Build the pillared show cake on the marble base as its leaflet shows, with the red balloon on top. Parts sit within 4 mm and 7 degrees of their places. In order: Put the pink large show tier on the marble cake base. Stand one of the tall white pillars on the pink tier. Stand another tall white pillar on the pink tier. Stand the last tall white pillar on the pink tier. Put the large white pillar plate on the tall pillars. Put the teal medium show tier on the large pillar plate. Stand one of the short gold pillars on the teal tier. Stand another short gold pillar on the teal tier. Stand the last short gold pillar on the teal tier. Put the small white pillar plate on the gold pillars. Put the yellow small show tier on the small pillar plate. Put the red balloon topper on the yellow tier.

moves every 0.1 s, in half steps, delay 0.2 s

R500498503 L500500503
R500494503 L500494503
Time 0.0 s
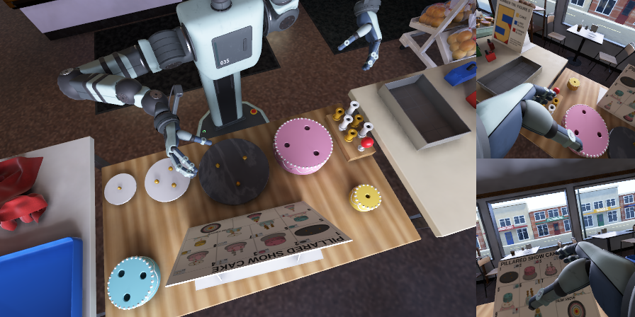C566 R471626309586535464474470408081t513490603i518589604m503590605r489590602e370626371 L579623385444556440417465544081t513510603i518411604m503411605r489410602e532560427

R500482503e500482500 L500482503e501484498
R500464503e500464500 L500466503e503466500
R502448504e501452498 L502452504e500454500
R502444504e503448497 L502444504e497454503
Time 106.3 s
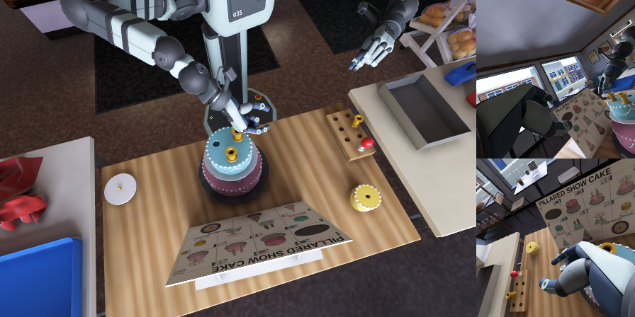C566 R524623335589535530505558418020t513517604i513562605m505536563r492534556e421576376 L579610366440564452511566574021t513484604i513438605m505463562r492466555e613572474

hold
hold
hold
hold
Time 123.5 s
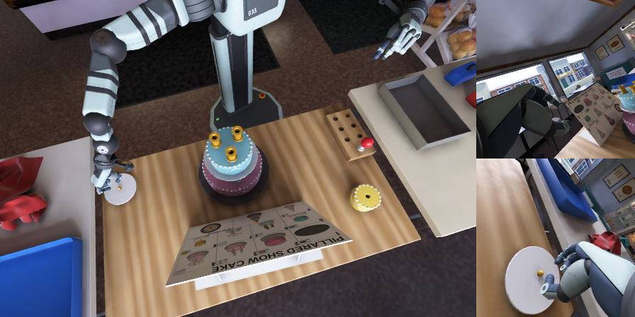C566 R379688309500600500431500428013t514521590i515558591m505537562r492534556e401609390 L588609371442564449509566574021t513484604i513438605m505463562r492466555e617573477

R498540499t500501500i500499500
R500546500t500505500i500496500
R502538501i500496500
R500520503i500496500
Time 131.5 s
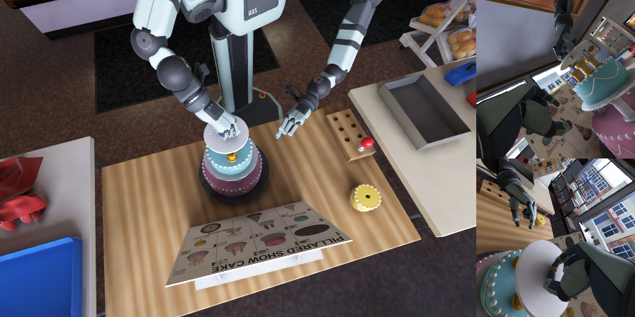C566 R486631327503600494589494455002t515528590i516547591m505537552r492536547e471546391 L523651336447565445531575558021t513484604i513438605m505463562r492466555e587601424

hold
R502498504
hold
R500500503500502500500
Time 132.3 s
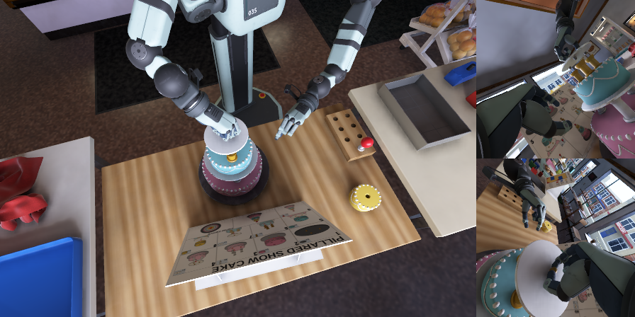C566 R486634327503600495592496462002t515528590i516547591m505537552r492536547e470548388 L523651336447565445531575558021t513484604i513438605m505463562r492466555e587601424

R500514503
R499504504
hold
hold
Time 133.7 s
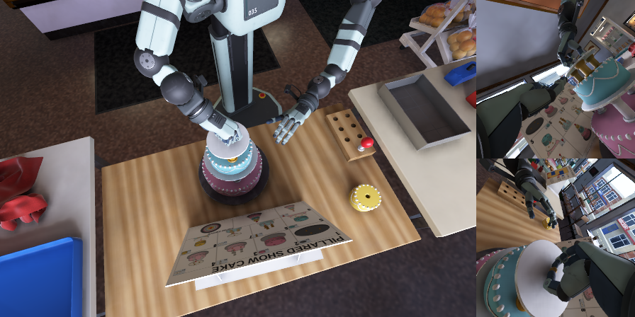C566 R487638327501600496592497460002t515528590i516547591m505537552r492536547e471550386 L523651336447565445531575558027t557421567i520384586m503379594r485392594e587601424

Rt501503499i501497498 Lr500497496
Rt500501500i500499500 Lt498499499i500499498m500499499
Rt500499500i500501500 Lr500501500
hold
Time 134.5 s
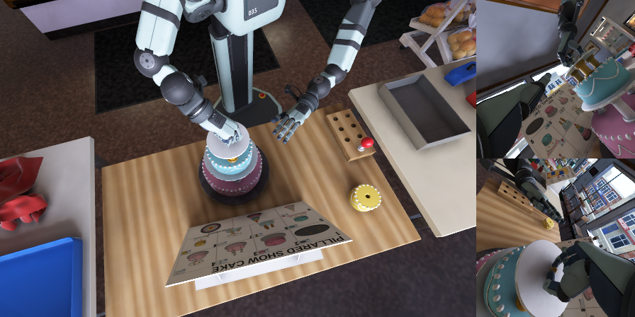C566 R487638327501600496592497460004t515527590i516549592m505537552r492536547e471550386 L523651336447565445531575558025t546413562i522380582m504371586r485382587e587601424

Rt500496500i499503500
hold
R500494503t499498500i499504500m500499502r500499502 L505498504503498503500i500499499
R502470504t499497500i499505500m500500505r500499504 L516498506511492509500
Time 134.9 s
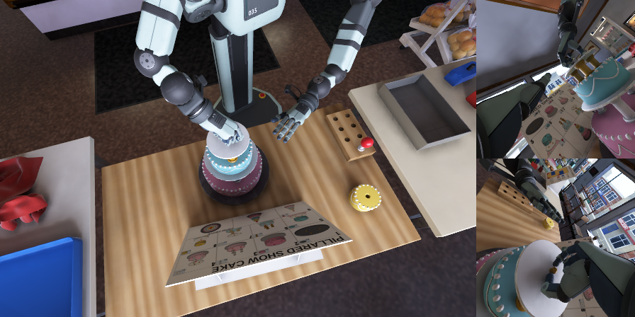C566 R487638327501600496592497460010t515522590i515552591m505537552r492536547e471550386 L524651336447565445531575558025t546413562i522380582m504371586r485381585e587601424

R508448506501502498500m500500506r500500505 L532496509519484518500
R525448511505510497500t501500500m500500505r500499505 L539494512523480522500i500498498e533496520
R544462513512518495500t500501500i500501500m500500505r500499504 L541494511526480522500
R555482512518526494500t500501500r500499503 L539496509526480522500
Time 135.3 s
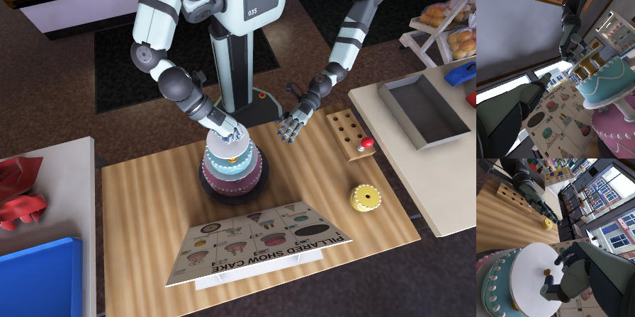C566 R488632327502600497591497459015t514519590i514557591m505537558r492535551e472547390 L528651337446565447520571567025t546413562i522379581m504371586r485381585e592600426

R559498510521530491500 L540498508526480522500
R556508511522532490500m500500501r500500501 L538498508526480522500
R555510512522532490500r500500501 L539496509526480522500
R555512512521532491500e531510503 L538494511525480523500
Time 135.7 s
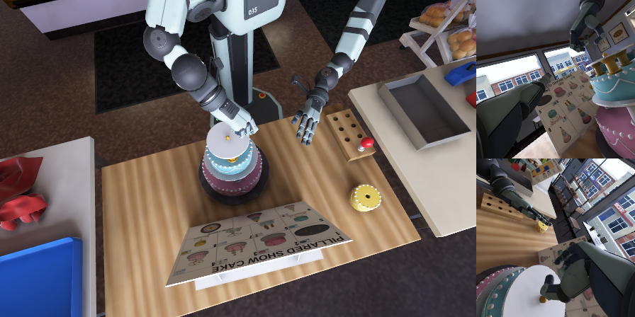C566 R499629329508599509582499442014t514521590i514558591m505537562r492534555e476545393 L536650338443566452499558581025t546413562i522379581m504371586r485381585e597597431

R555516515521532491500e533512501 L538496511525480523500
R557518514521532491500e528512500 L539496509526480522500
R555518512522530490500e525512498 L539496509525480521500
R552518512520530488500e524512497 L538498508525480521500
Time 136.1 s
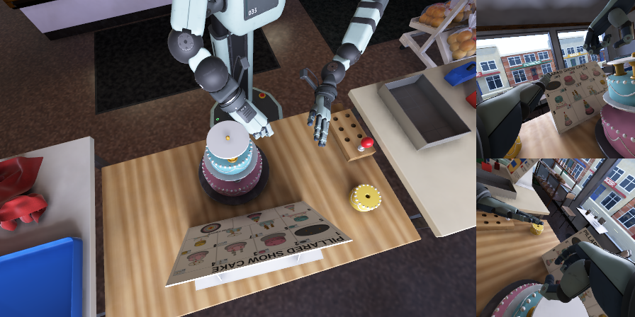C566 R511632332518596522566505425014t514521590i514558591m505537562r492534556e482547394 L544650340439565455478540589025t546413562i522379581m504371586r485381585e602594435

R552520512521532491500e523512498 L538498508526482522500
R552520512521532491500e523512498 L539496509526482522500r500501500
R552522512521532491500 L538496511526480522500
R552520512522532490500 L538496511526480522500r500497496
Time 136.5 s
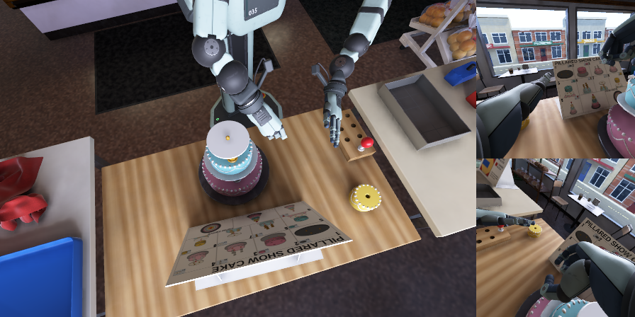C566 R521636334528591530551512415014t514521590i514558591m505537562r492534556e486548394 L551650341435563458463521590025t546413562i522379581m504371586r485380585e604592438

R552520512522532490500 L536496510525480521500
R552522512521530491500 L539498509525480521500
R552522512519530490500 L538498508526480522500
R552520512519532490500 L539496509526480522500
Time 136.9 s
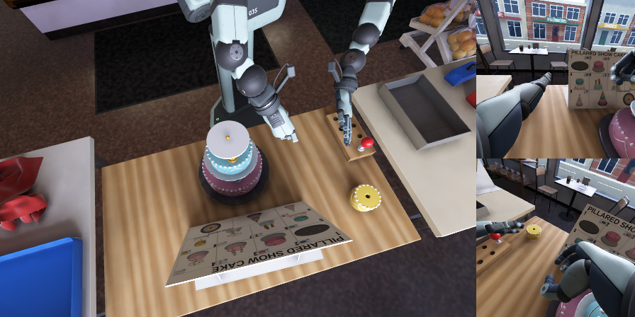C566 R533640336542584536531524408014t514521590i514558591m505537562r492534556e490551394 L559649343431560460448497586025t546413562i522379581m504371586r486381586e607589441

R551520514521532491500 L536496510526482522500
R552520515522532490500 L536496510526480522500
R551522514522532490500 L536498510526480522500
R551522514522532490500 L539498509525480521500
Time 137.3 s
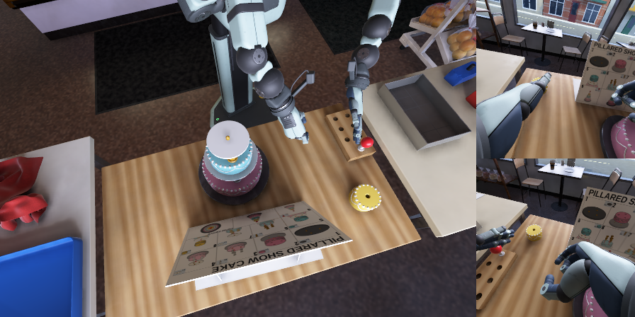C566 R544645339555575536512536408014t514521590i514558591m505537562r492534556e495553394 L567649344427556461439473575025t546413562i522379581m504371586r486381585e608587444

R551522514522532490500 L539498509525480521500
R552522515521532491500 L536496510526482522500
R552520515521532491500 L536496510526482522500
R552520515521530491500 L535498508526480522500r500501500
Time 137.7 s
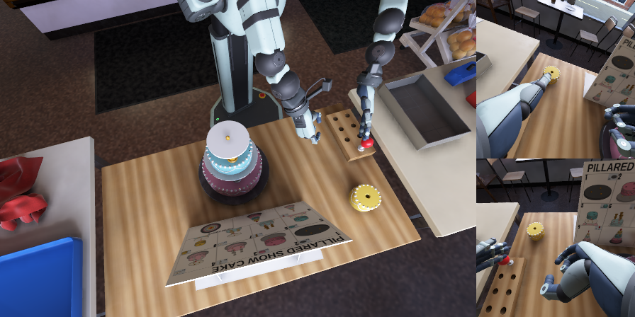C566 R557650341570564533492552415014t514521590i514558591m505537562r492534556e500558392 L576648346424551460436447556025t546413562i522379581m504371586r486380585e609586445

R551522514522532490500e526530493 L536498510526480522500
R551522514522532490500e522530490 L534498510526482522500r499497496
R552522515522532490500e511530481 L534498510525482521500
R551520514522532490500e510532479 L528498508520484517500
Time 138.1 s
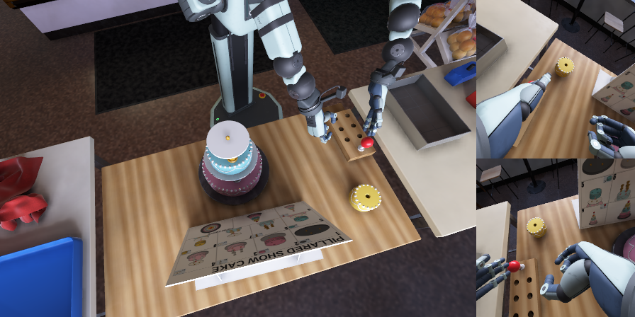C566 R567654343579556526479564426014t514521590i514558591m505537562r492534556e503562392 L583648347422547459439431538025t546413562i522379581m504371586r486383587e608586445

R551520514521532491500 L519498505514488512500r500497496
R548520514521530491500 L507498504
R541516513516524493500
R522508508509514495500
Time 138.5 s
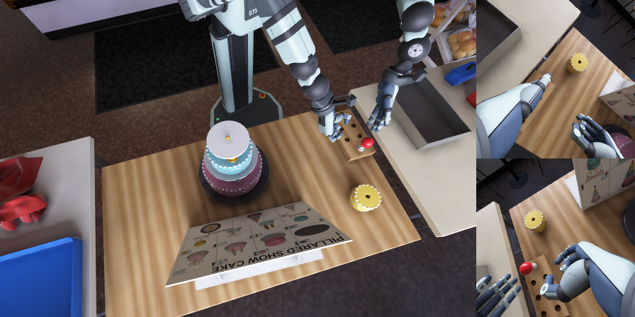C566 R581659346588546513467577445014t514521590i514558591m505537562r492534556e507569389 L590648348421543457445418519025t546413562i522379581m504371586r485381585e607587443

hold
hold
R496498502
R499498502
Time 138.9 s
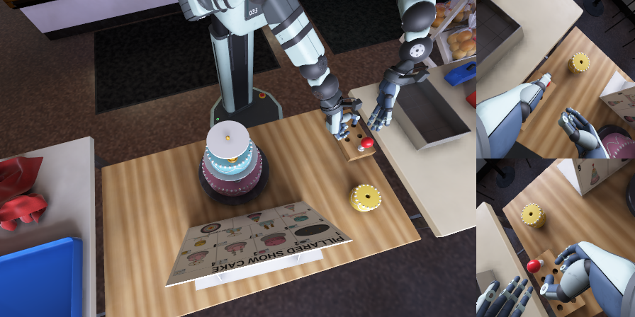C566 R585661347590543508465581453014t514521590i514558591m505537562r492534556e508571388 L590648348421543457445419519025t546413562i522379581m504371586r486381585e607586443

hold
hold
hold
Ri500501501
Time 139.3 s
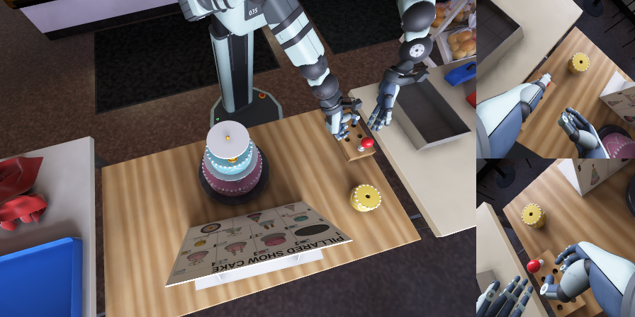C566 R585661347590543508465581453014t514521590i514558591m505537562r492534556e508571388 L590648348421543457445419519025t546413562i522379581m504371586r486381585e607586443

Rt513507502i499510505m500500507r500500502
Rt532522499i500527508m498511529r500500516
Rt539538489i502546499m497550542r497525541
Rt528547477i508549485m498585518r494569536 L497498500
Rt503547471m500574495r494584507
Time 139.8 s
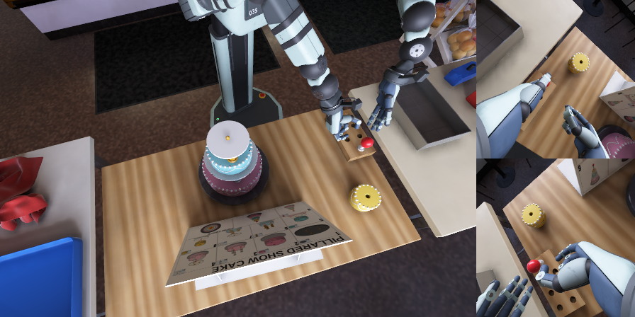C566 R585661347590543508465581453016t545540591i514587599m503550595r491535577e508571388 L590648348421543457445419520025t546413562i522379581m504371586r486381585e607586443

Rt492531479i506514489r497561484
Rt488516489i503505495m501512491
Rt493505497m501506494r500507493
Rt496502500m501505495r500503497 B501500500
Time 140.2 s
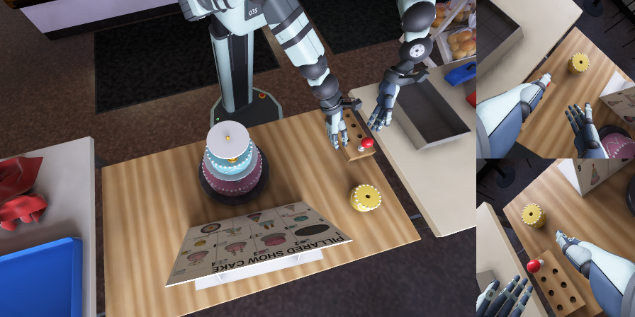C566 R585661347590543508465581453024t550585562i522619583m503624590r485619585e508571388 L590648348421543457445419520025t546413562i522379581m504371586r486381585e607586443

B506498500
Lr500501500 B515495500
Rt500500501 B525492499
R498504493 L498504493503500500500r500497496 B533490499
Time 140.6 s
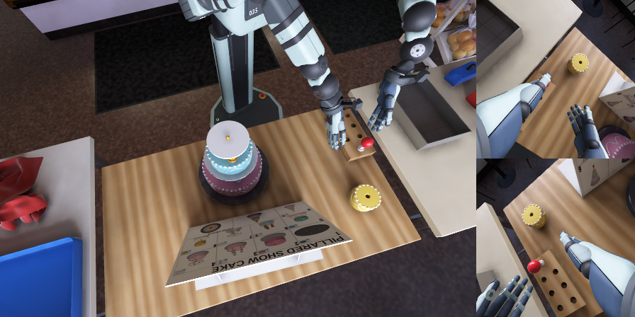C566 R586660346590543508465581453025t547587562i523620581m504629586r485622582e509571386 L590647346421543457445419520025t546413562i522379581m504371586r486381586e608587440

B541487499
L497500500 B546486499
B548485499
Rt500500499 B549485498
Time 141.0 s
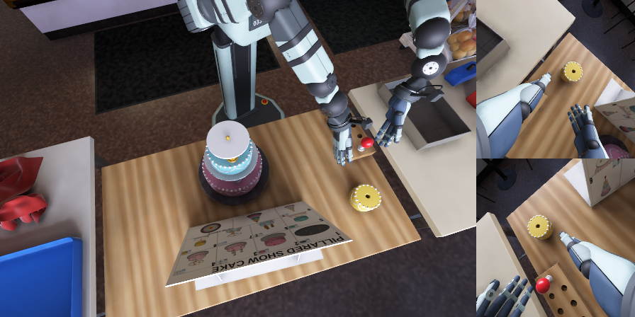C566 R589661330590543508465581453025t547587563i523620581m504629586r485622582e512572374 L593648331421543457445418519025t546413562i522379581m504371586r486381585e610587428

B547485499
B542487499
B537488499
B529491499
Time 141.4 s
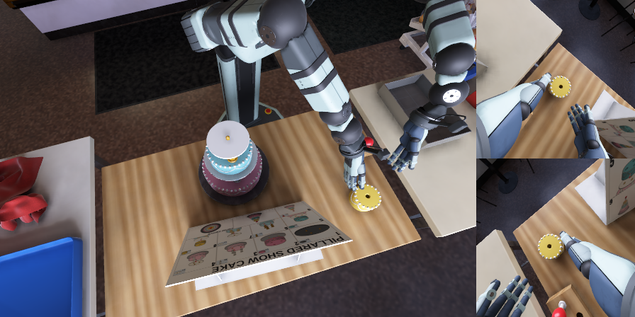C566 R594661307590543508465581454025t547587562i523620581m504629586r485622582e517571350 L598648308420543458445418519025t546413562i522379581m504371586r486381585e616586403

B520494499
B509497500
hold
Lr500501500
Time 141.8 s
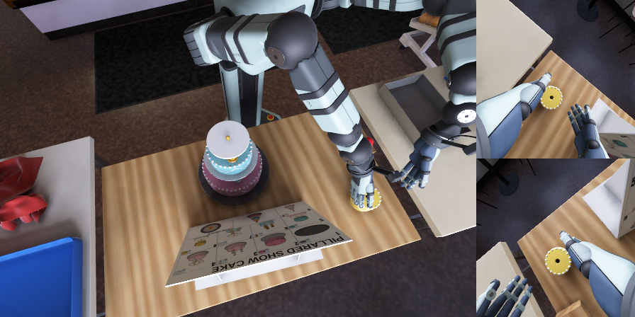C566 R596661298590543507465581454025t547587562i523620581m504629586r485622582e519570340 L600648299420543458445418519025t546413562i522379581m504371586r486381585e618586394

hold
Lr499497496
hold
hold
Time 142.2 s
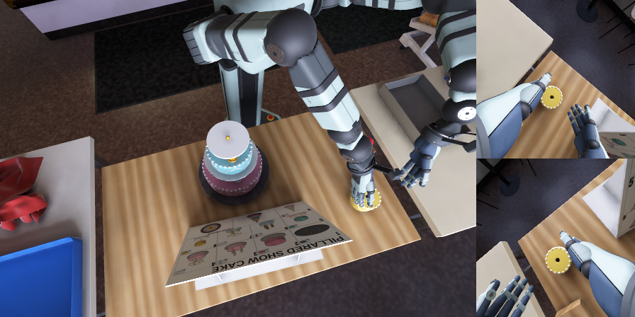C566 R596661299590543507465581453025t547587562i523620581m504629586r485622582e519571341 L600647300420543458445419519025t546413562i522379581m504371586r486383588e618586394

Lr500497496
hold
hold
hold
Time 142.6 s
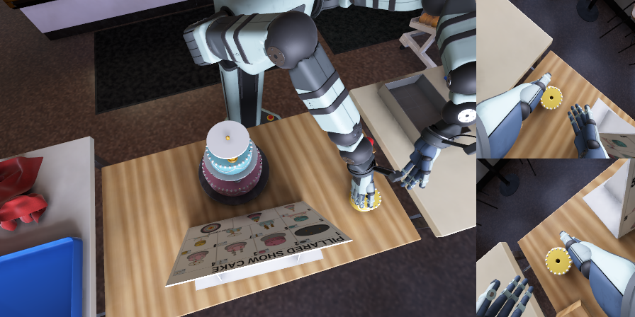C566 R596661299590543507465581453025t547587562i523620581m504629586r485622582e519571340 L600648300420543458445419519025t546413562i522379581m504371586r485381585e618586394

R503514503 L497522497
R506530505 L495546496
R508544506 L497566495
R506548505500502500500e507544480 L496570492498500499500
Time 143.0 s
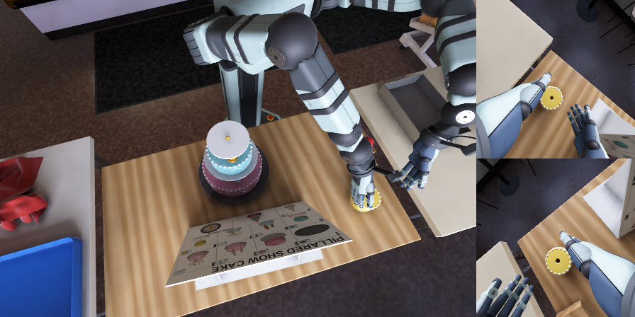C566 R596663299590543507465581454025t547587562i523620581m504629586r485622582e520572340 L600651299420543458445418519025t547413562i522379581m504371586r486381585e618587393

R503550505 L494572495
R503546503 L494566498
R503538503 L494560500
R505532504 L494556500
